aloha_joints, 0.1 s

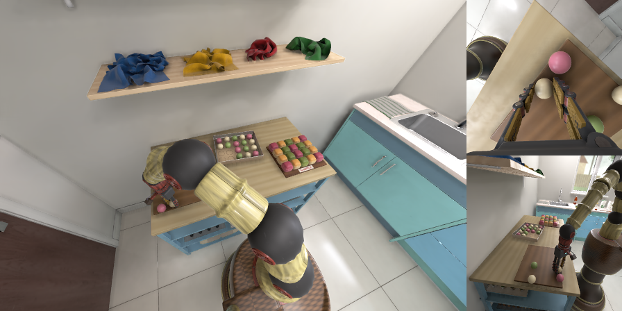R joints -40 24 34 83 0 39 89, 487 392 898, -1 0 -100, 75 66 -1, 42. Torso joints 256. Base. Camera 51 175 1742, 61 -19 -77, -29 -96 1
[-0.707, 0.427, 0.588, 1.444, 0.004, 0.685, 1.547, 0.32, 0.256, 0.000, 0.000, 0.000]

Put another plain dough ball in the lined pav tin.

[-0.707, 0.413, 0.584, 1.450, 0.004, 0.696, 1.548, 0.32, 0.256, 0.000, 0.000, 0.000]
